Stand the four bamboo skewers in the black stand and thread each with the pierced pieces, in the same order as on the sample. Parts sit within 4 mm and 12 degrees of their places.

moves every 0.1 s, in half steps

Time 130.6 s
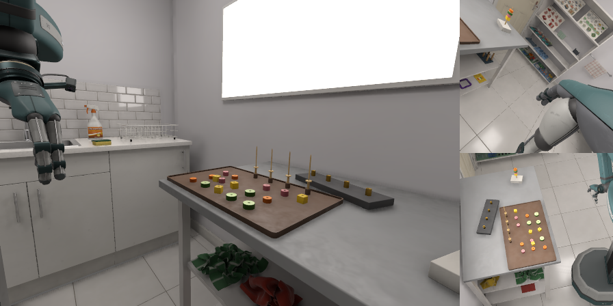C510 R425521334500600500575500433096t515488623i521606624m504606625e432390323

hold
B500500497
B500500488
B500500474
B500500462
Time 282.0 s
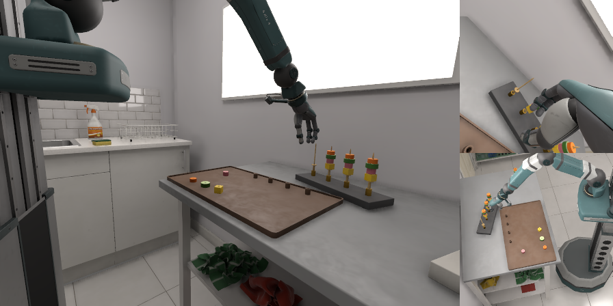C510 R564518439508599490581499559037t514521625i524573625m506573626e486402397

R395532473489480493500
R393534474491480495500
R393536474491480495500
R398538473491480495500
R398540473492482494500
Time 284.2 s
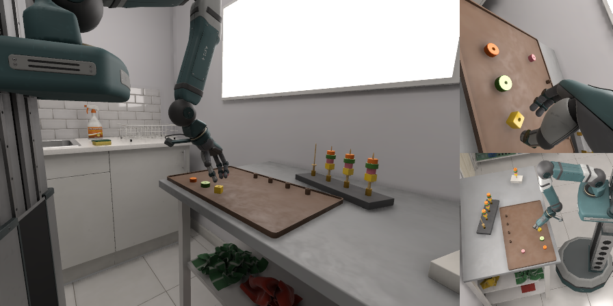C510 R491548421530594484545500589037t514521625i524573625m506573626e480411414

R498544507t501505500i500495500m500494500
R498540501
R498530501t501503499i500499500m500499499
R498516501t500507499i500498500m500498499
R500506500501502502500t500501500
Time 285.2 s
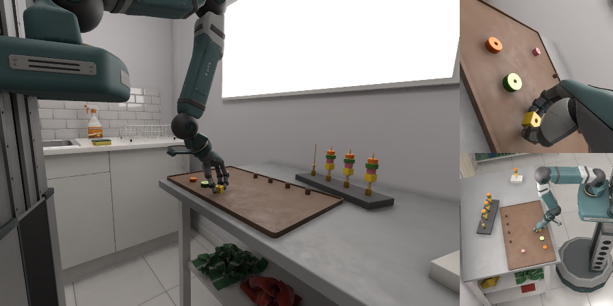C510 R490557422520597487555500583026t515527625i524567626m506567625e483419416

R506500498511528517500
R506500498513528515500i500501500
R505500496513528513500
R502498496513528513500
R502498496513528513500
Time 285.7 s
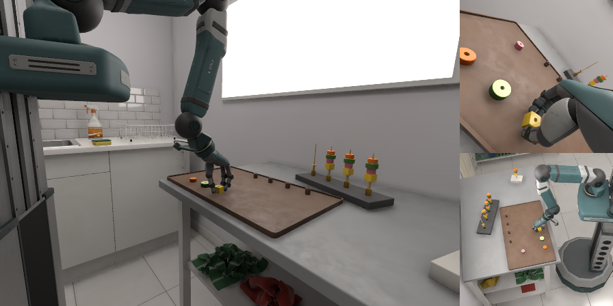C510 R491557422504600495575500566026t515526625i524567626m506567625e484418413

R503500497515528511500
R503502497516528510500
R502500496515526509500
R502500496514522507500
R502500496509518505500
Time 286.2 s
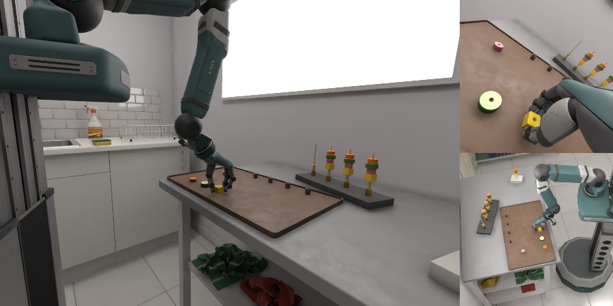C510 R491557422495599509589500546026t515526625i524567626m506567625e486419412

R503500497507512505500
hold
hold
Rt500503500i500497500m500498500
R499500498t500506500i500494500m500495500
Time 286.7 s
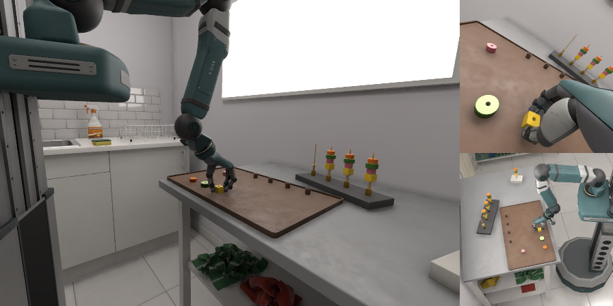C510 R491557421494599513591500541025t515527625i524567626m506567625e486420411

hold
Rt500500499i500494500m500501500
Rt500504499i500498499m500498499
Rt500507498m500497499
Rt501508498
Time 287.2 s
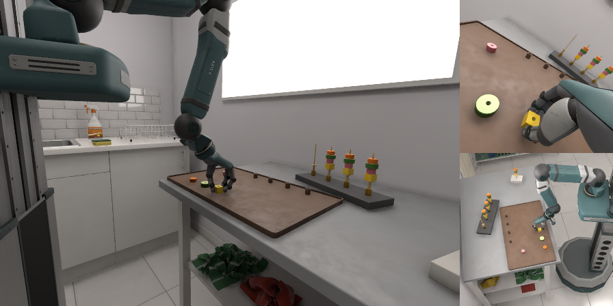C510 R491557421494599512591500541021t515528625i524563626m506565625e486420411

Ri499498499
hold
Rt500506499i499497499
hold
hold
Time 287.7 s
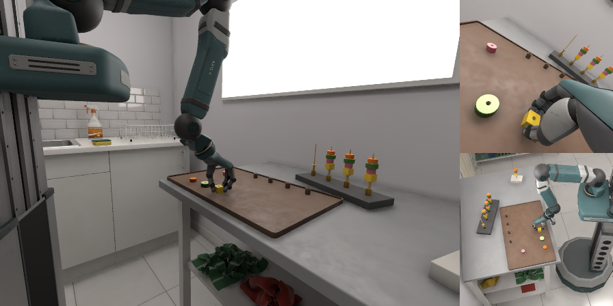C510 R491557421494599512591500541020t516529624i524563625m506565626e486420411

R500492500
R501482502
R514472507502502499500
R529468513
R551460521500502500500
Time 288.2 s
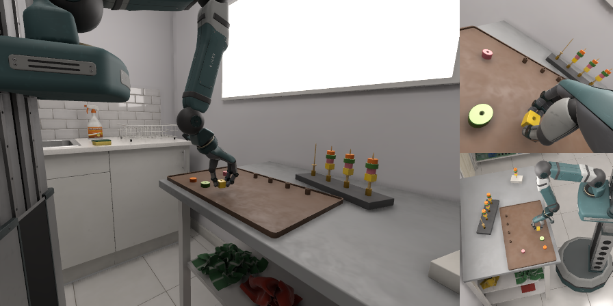C510 R494552423495599513592500540020t516529625i524563625m506565626e485414410

R569452531498504501500
R582446536500504500500
R587446537500504500500
R589448539500504500500
R589448539500504500500
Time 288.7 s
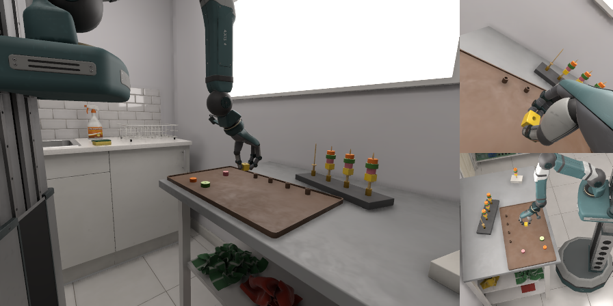C510 R516539432495599513593500537020t516529625i524564625m506565626e481400404

R590450537
R591450539500502500500
R591452539500502500500
R591454539502504499500
R591456539
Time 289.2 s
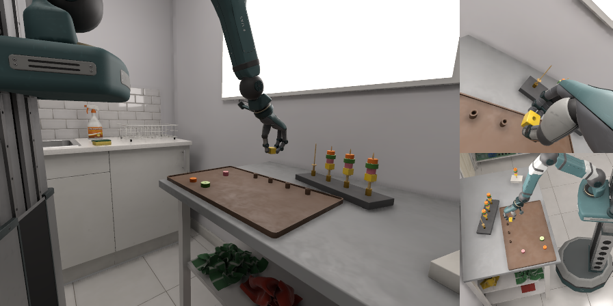C510 R540526443495599513594501534020t516529625i524564625m506565626e480397401

R593458540
R594460539500502500500
R594462539
R595464541502502499500
R595468541
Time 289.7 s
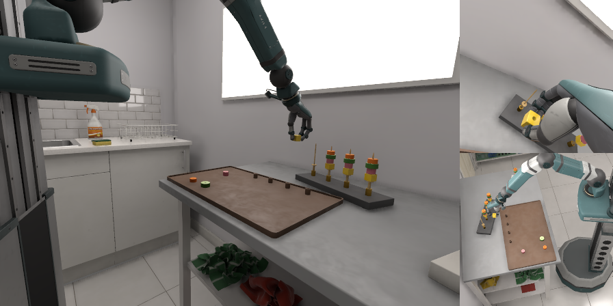C510 R565515454494599513595501532020t516529625i524564625m506565626e485404402

R593474540
R589480539502502499500
R571490530
R551496521
R529500510
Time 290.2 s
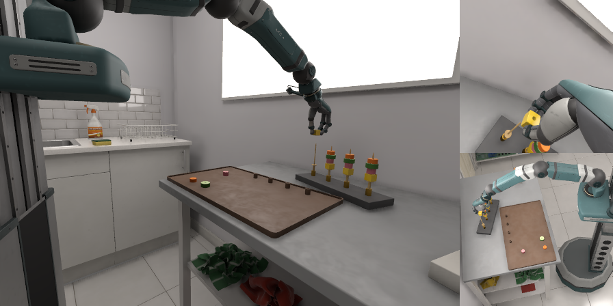C510 R586511463494599513595501531020t516529625i524564625m506565626e492423405

R511500504
hold
hold
R499512506
R498524510500498500500
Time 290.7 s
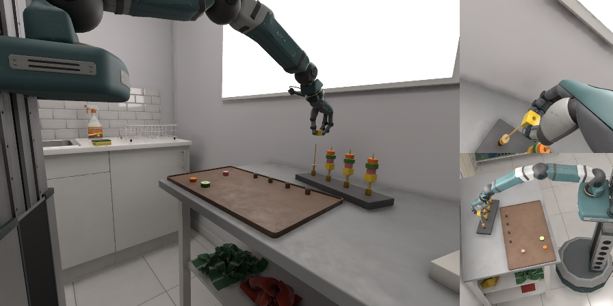C510 R587512464495599513595500531020t516529625i524564625m506565626e492426405

R496532508
R498532504
R498528501
R500520500
R500522500
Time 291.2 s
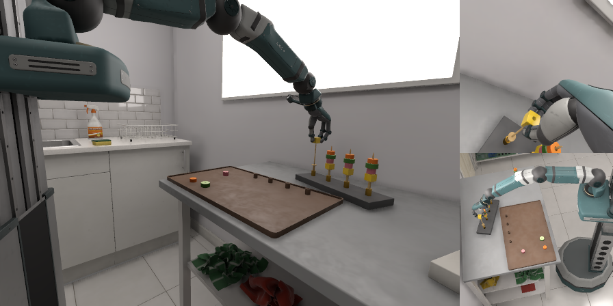C510 R587519465495599513595501532020t516529625i524564625m506565626e493432406

R500528500t499506499i500498500m500496498
R500542500
R500556500
R500562500
R500562500
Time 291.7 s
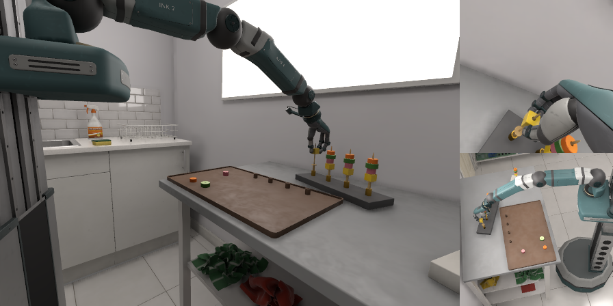C510 R587531465495599513595501532020t515529625i524563626m506565625e494442407

R500554500
R500540500t500504499m500498499
R502522499t500501500i500499500m500499500
R500508497t500499500i500501500m500501500
R499502498t500497500i500503500m500503500
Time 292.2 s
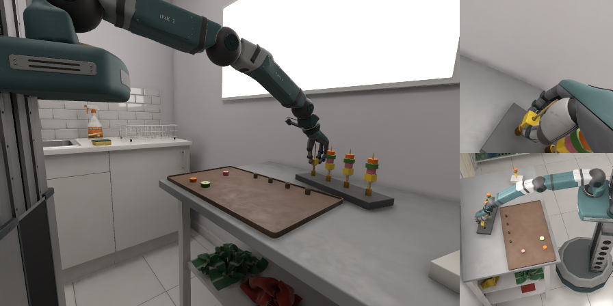C510 R587540465495599513595501532022t515528625i524564626m506566625e493452406

R500500500t500496500i500505500m500505500
hold
Ri500503500m500501500
R500498500m500499500
R500484500
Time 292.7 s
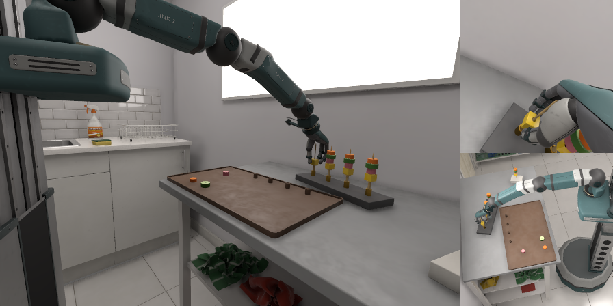C510 R587540465495599513595500532030t515524625i524569626m506570625e493452406

R500466500
R500440500
R499424498t500501499
R499420498
R496428501t500499500m500501500
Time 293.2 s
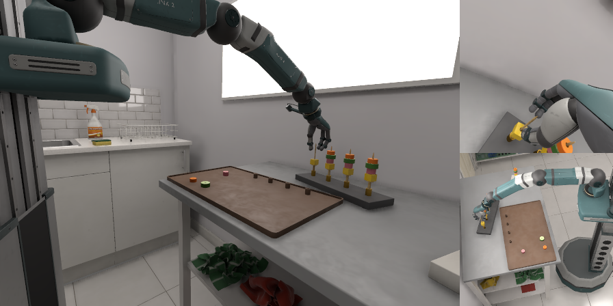C510 R587525465495599513595500532029t515525624i524569626m506569625e493436406

R478442502499496498500t500499500
R457458504497492500500
R430472506494488499500
R407486509494484499500
R398498511494482499500
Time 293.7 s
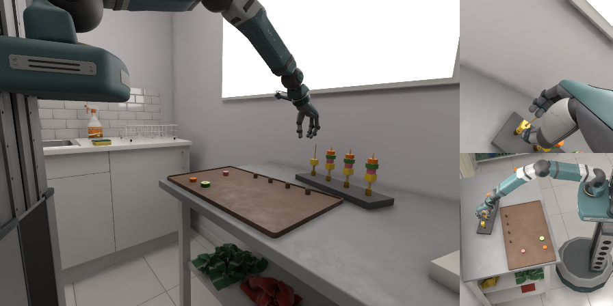C510 R573515466496599510592500540031t515524624i524569626m506570625e487414407

R395506511494482499500
R395514511494482499500
R394520512496480498500
R396526513496480498500
R396530513494480499500
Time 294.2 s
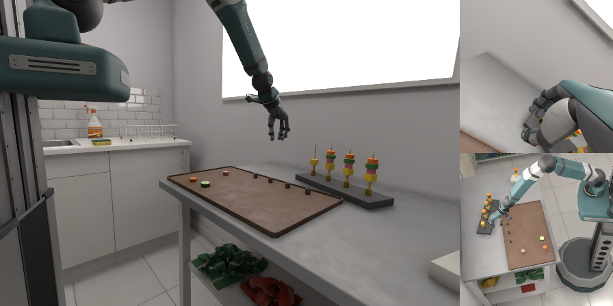C510 R545519469497600505583499555031t515524624i524569626m506570625e477401410

R399534513496480498500
R398538511496480498500
R401542512496480498500
R404546512497482500500
R407554509497482500500
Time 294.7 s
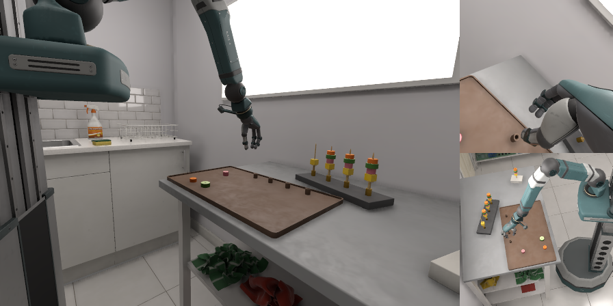C510 R518529471499600501572500570031t515524624i524569626m506570625e470400417

R412558510499482498500
R420560509499484498500
R431558507500486500500
R448548506500490500500
R467534504
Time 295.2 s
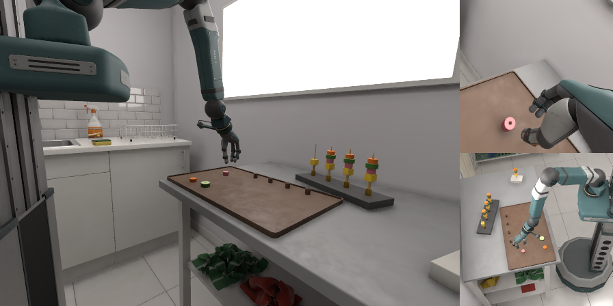C510 R499544473500600500562500579031t515524624i524569626m506570625e467408426

R484516503500498500500
R494504502
hold
R500500500
R500502500
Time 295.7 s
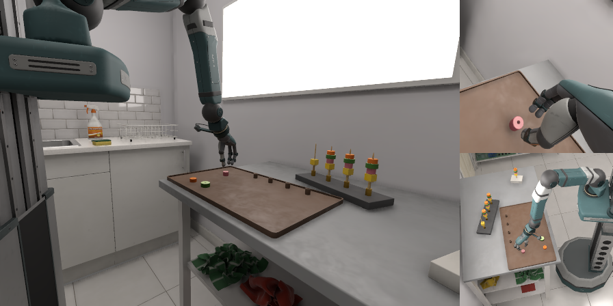C510 R497546473500600500561500579031t515524624i524569626m506570625e467410427

R497512505500498500500
R492524512
R493536511500498500500
R498540507t500505500i500494500m500495500
R500538503
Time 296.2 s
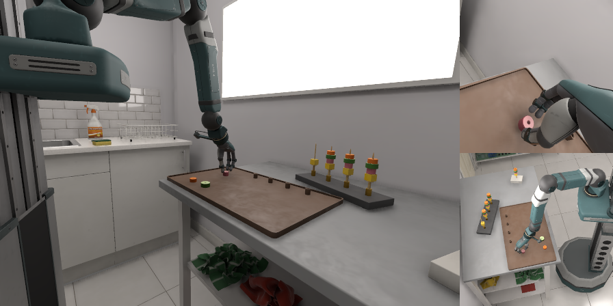C510 R496555475500600500560500580026t515526624i524566626m506568625e467417430

R498530501500500500500t500505500i500493500m500495500
R497516500t500504500i500493500m500495500
Rt500499500i500499499m500495500
Rt501500500i500498499m500499500
R500502500t501505499i499496499m500499499
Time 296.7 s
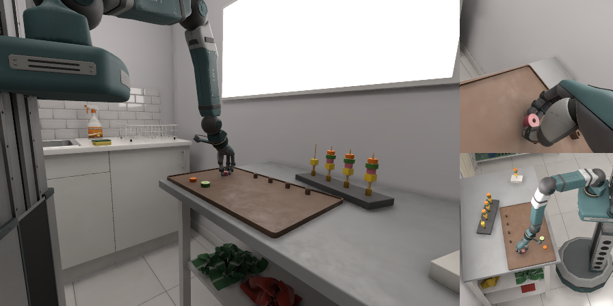C510 R496558475500600500560500580020t515527625i524562625m506563626e468420431

Rt501508498
Rt500507498
R502498499
R502490499
R504478499t501505499m500498499
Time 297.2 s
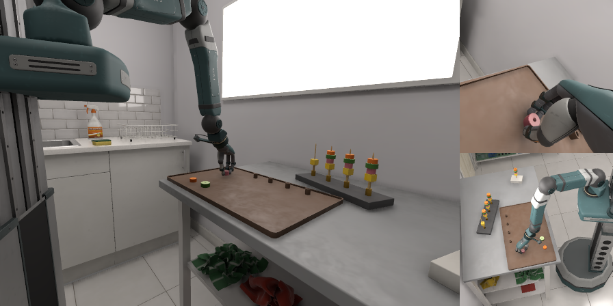C510 R496556475500600500560500580019t515529624i524562626m507563625e468420430

R517468499500502500500i499495498
R536462496500506500500
R559456493500510500500t501506499
R579448492500514500500
R590442490500516500500i500496499
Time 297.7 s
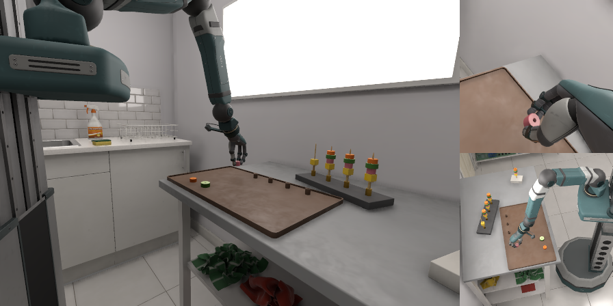C510 R510545474500600500566500575018t515529624i524561625m507563625e471412425

R594442488500516500500
R595444487500514500500
R596446488500514500500
R598448487500514500500t501507499
R598450487499512498500
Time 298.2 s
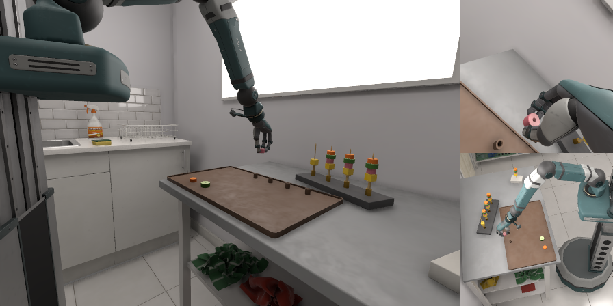C510 R536530471499600500576500565018t515529624i525561626m507563625e476407416

R599450488499512498500
R599452488500512500500t501507498
R601454487500512500500
R601458484502512499500
R602462486502510499500
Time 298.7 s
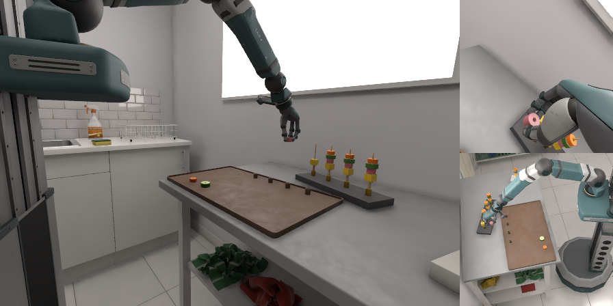C510 R562518468499600500583500556018t515529624i525561626m507563625e483410410

R604464487499510498500
R598472487500510500500
R591480488502510499500
R570490491
R546496493500504497500
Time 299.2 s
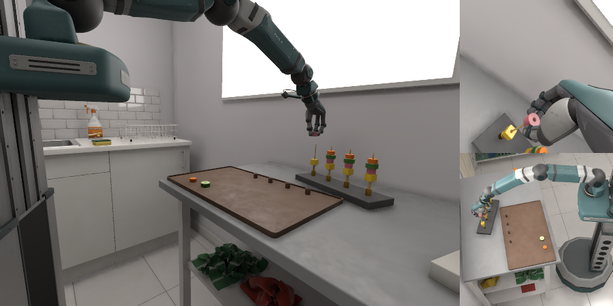C510 R585512466499600500586501550018t515529624i525561626m507563625e491425407

R525498495
hold
hold
hold
R498514501
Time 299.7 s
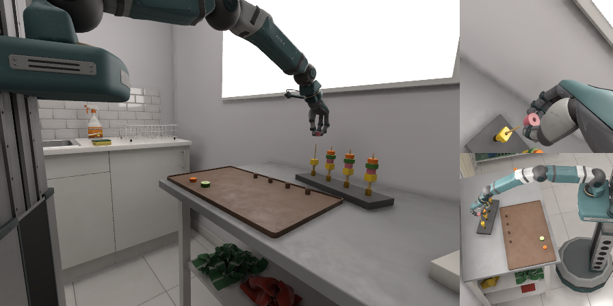C510 R587512465500600500587500550018t515529624i525561626m507563625e492428406

R500528503
R500532503
R498526501
R498520501
R500518500
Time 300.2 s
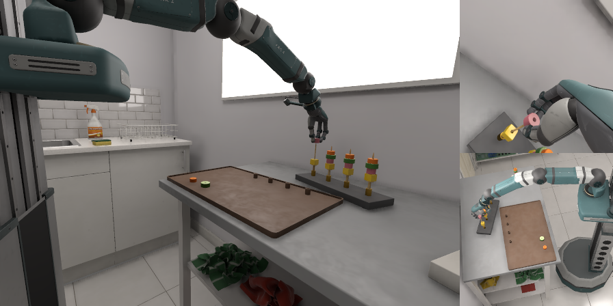C510 R587519466500600500587500550018t515529624i525561626m507563625e493433407

R500526500
R500536500500500500500
R500548500
R500558500
R500552500
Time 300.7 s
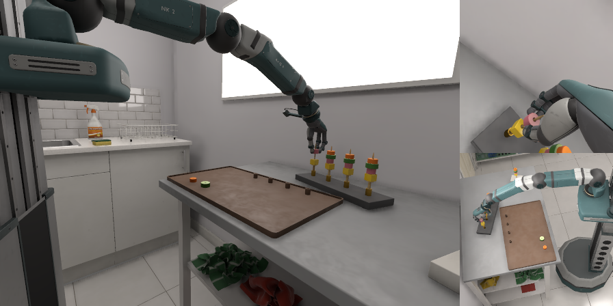C510 R587532466500600500587500550018t515529624i525561626m507563625e493443407

R500540500t501505499i499496499
R500520500t500502500i500499500m500499500
R500508500t500499500i500501500m500501500
Rt500497500i500503500m500503500
Rt500495500i500505500m500506500
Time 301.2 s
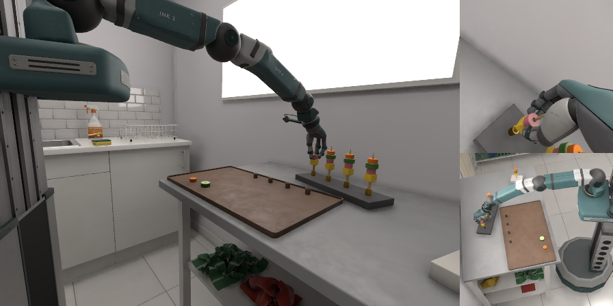C510 R587536466500600500587500550022t515527624i525563626m507565625e493449407

Rt500495500i499508500
R499500498t500498500i499506500
Ri499503499
hold
R500498500
R500484500
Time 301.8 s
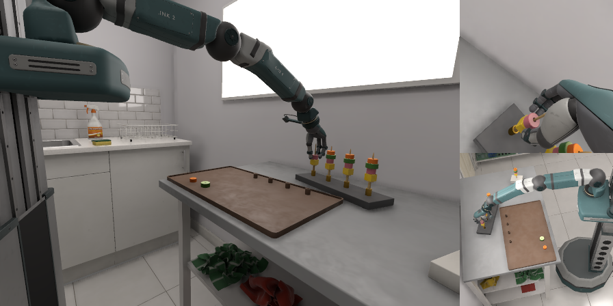C510 R587536466500600500587500550031t515524624i524570625m507569625e493448407

R500466500
R500442500
R499426498
R493428498
R482440494t500495500i500505500m500505500
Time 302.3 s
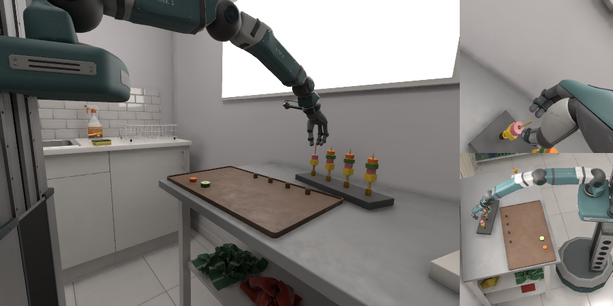C510 R586521466500600500587499550031t515524624i524570625m507569625e493433407

R459460487498498501500
R432478481498496501500
R412496474500496500500
R402510472500496500500
R398520470498496501500
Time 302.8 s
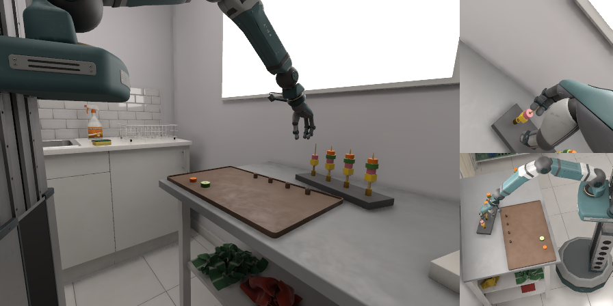C510 R567516460501600501585499552040t515519624i524575625m507574625e485409405

R401526470500496503500
R402530472500496503500
R400534473498494501500
R402534472498494501500
R402534472498494501500
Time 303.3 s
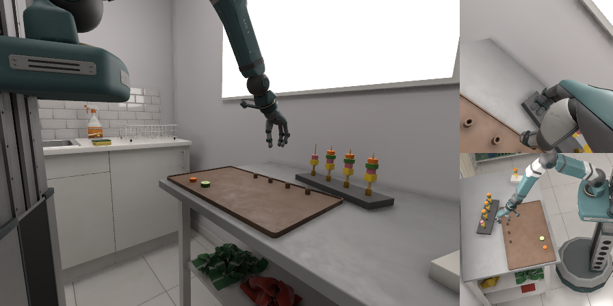C510 R541524452501600501583499556040t515519624i524575625m507574625e478398405

R403536473498494501500
R403536473498492501500
R403538473498492501500
R403538473500492503500
R403538473500492503500
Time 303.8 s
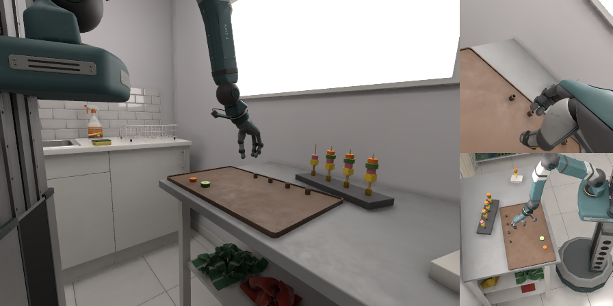C510 R515534445500600500579500562040t515519624i524575625m507574625e475396408

R403540473500490500500
R403540473500490500500
R403538473500490500500
R408534477500488500500
R417530478498488501500
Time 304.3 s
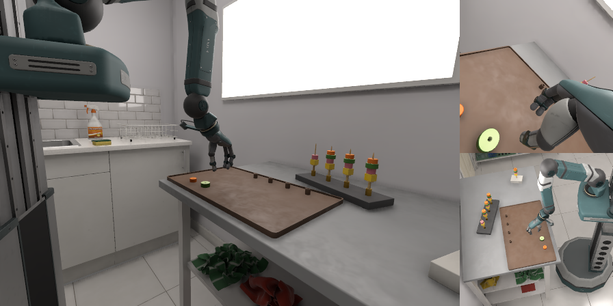C510 R489544437501600500572499569040t515519624i524575625m507574625e473403416

R438524484498492501500
R458516490501494502500
R478508495
R492502499
hold
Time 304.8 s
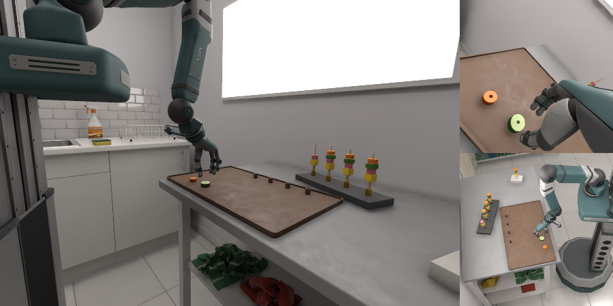C510 R479547435500600500569500573040t515519624i524575625m507574625e472408421

hold
R498510507500498500500
R495522512500496500500
R495534512500496500500
R496540508t501507500i500496500m500495500
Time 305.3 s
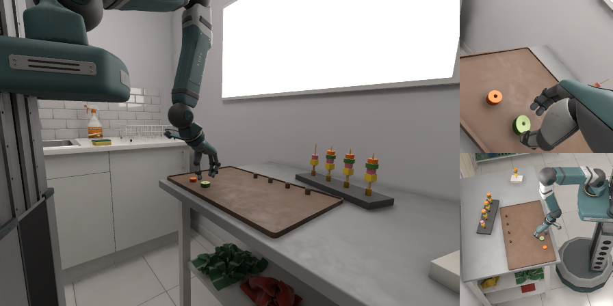C510 R478552436500600500567500574040t515519624i524575625m507574625e472412424

R498536504
R500526500i500496500m500495500
R499514498t500499500i500496500m500495500
R500506500t500499500m499500500
Ri500496500m500501500
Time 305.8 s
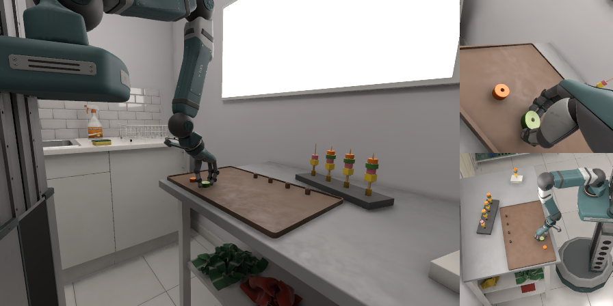C510 R478558437500600500567500574031t515523625i524569625m506568625e473419426

Ri500496500
Rt500503499i500501500m500498499
Rt500507499i500499500m500496499
Rt500508498m500496499
R500490500i499497500
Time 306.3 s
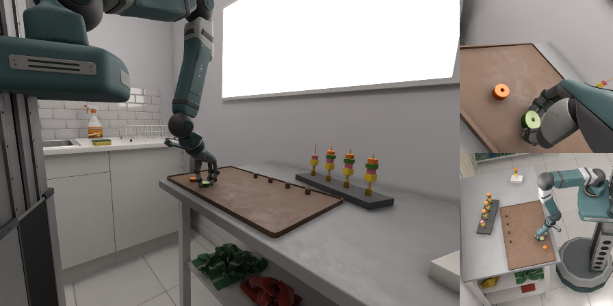C510 R478558437500600500567500574029t515525624i524569625m506568625e473419426

R503478500t500504499
R517472504500502500500t500503500i499497499
R535468508500506500500
R555462514498508501500
R575454519498510501500
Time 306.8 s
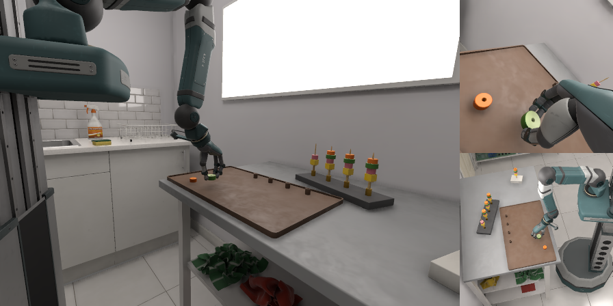C510 R485550439500600500570500572029t515524624i523568625m506568625e473409421

R586450523500512500500
R590450522500512500500
R593452522500512500500
R594452524500510500500
R596454522500510500500
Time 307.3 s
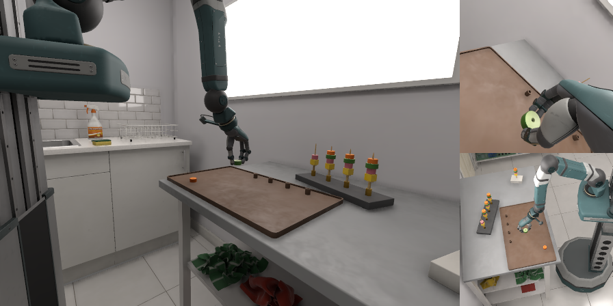C510 R509537445499600500577501564029t515524625i523568625m506568625e474398411

R595454521502508499500
R594456524500508497500
R597456524500508500500
R596458522500508500500
R596460522502506499500
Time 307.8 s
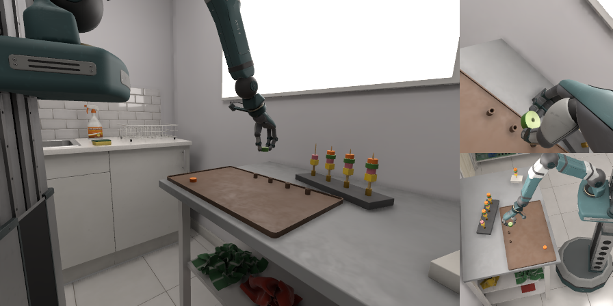C510 R535525452499600500582501558029t515524625i523568625m506568625e477397406

R596462525500506497500
R597462524500506500500
R597466524500506500500
R598466525502506499500t501505499
R598470525
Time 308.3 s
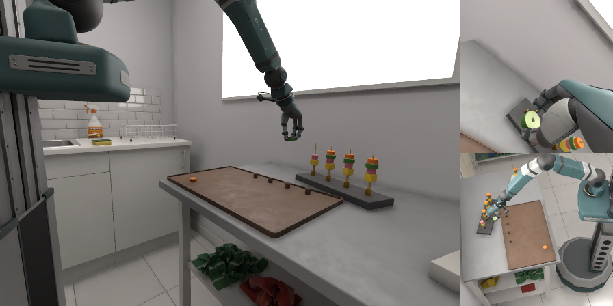C510 R561516459499600500585501553029t515524625i523568625m506568625e483404405

R597474524500504497500t501506499
R593480522502504499500t501505499
R586486520502504499500
R565494516t500506499
R544498513500502497500m500497500
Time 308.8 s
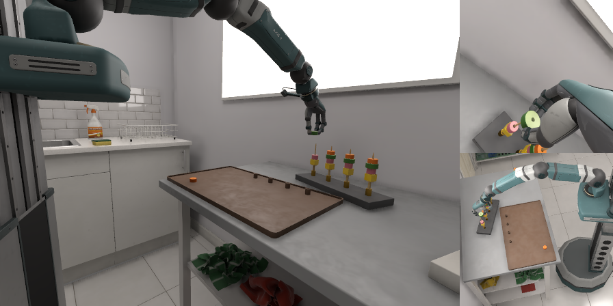C510 R584511465499600500587501550028t516525624i523568625m506568625e491424406

R524500507
Rt500504499m500498499
Rm500498499
hold
R500502500
